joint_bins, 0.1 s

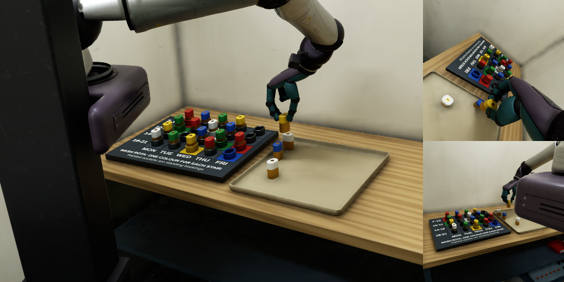R joints 76 84 55 66 -27 62 -102, 477 -321 128, 0 0 -100, 43 90 0, 15, tips 15 32 124, 24 62 125, 6 61 125, -10 42 56, -22 42 51. Torso joints 914. Camera -842 -457 629, 90 22 -39, 20 -98 -9

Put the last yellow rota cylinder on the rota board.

120 128 128 127 128 126 131 0 128 128 128 128 128 128 128 128 128 128 128 128 128 128 128 128
